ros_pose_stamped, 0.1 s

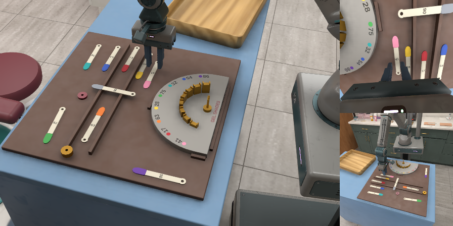R 564 -133 925, -1 0 -100, 99 -14 -1, 22. Camera 401 770 1657, 9 -69 -71, -99 -14 2
pose: {position: {x: 0.5639, y: -0.1325, z: 0.9246}, orientation: {x: -0.755, y: -0.656, z: 0.002, w: 0.003}}
gripper: {position: 0.0220}

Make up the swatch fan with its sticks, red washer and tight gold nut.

pose: {position: {x: 0.5645, y: -0.1317, z: 0.9195}, orientation: {x: -0.753, y: -0.658, z: 0.002, w: 0.003}}
